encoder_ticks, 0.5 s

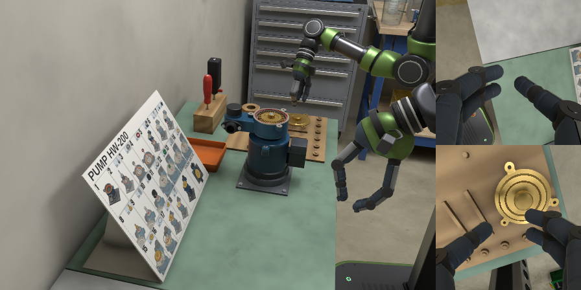R joints 34 -6 109 42 -103 95, 398 -350 97, 0 1 -100, -49 -87 -1, 36, tips 0 -26 145, 12 26 147, -12 27 146. L joints 49 -6 138 43 -92 115, 399 456 293, 34 25 -91, 87 -45 20, 13, tips 0 15 145, 12 -14 147, -12 -15 147. Torso joints 723. Base. Camera 590 1042 740, 5 -85 -52, -100 -7 2
2437,1982,3287,2521,873,3126,36,0,-26,145,12,26,147,-12,27,146,2610,1981,3621,2540,997,3359,13,0,15,145,12,-14,147,-12,-15,147,723,0,0,2048

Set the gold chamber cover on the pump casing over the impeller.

2479,1992,3249,2513,872,3081,37,0,-28,145,12,27,146,-12,26,146,2610,1981,3621,2539,997,3359,12,0,15,144,12,-14,147,-12,-16,147,723,0,0,2048
